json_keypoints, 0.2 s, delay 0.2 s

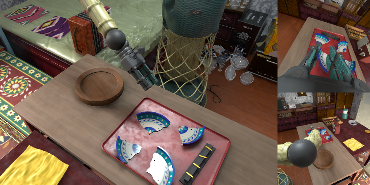R 753 -185 198, 44 71 -55, 86 -50 3, 28. Camera 1400 -121 829, -67 -11 -73, -18 98 1
{"arm": {"points": [700.2, -270.6, 264.9, 731.9, -173.3, 197.7, 773.1, -197.4, 199.2]}}

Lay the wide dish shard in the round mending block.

{"arm": {"points": [746.9, -274.6, 228.5, 745.5, -177.0, 154.7, 791.8, -188.6, 153.9]}}
